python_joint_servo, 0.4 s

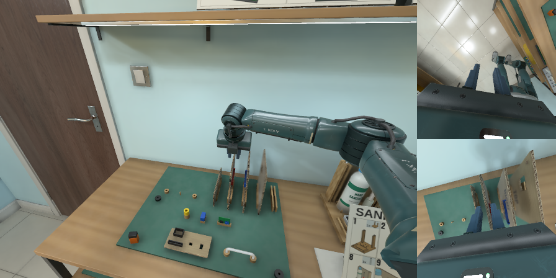R joints 87 51 -90 86 -115 81 75, 586 -353 228, 32 -26 -91, -60 -80 1, 20. L joints 143 82 -116 125 111 -108 44, 308 350 376, 0 0 -100, 0 -100 0, 31. Torso joints 448. Base. Head -24 30. Camera 112 -37 621, 79 -35 -50, -41 -91 0
right.servo_j([1.515, 0.882, -1.568, 1.496, -2.016, 1.417, 1.301])
right.gripper.move(0.020)
left.servo_j([2.494, 1.438, -2.018, 2.181, 1.938, -1.888, 0.775])
left.gripper.move(0.031)
torso.move(0.448)
base.move(0.000, 0.000, 0.000)
head.move(-0.419, 0.524)

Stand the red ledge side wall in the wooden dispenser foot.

right.servo_j([1.507, 0.881, -1.570, 1.496, -2.020, 1.407, 1.303])
head.move(-0.417, 0.527)
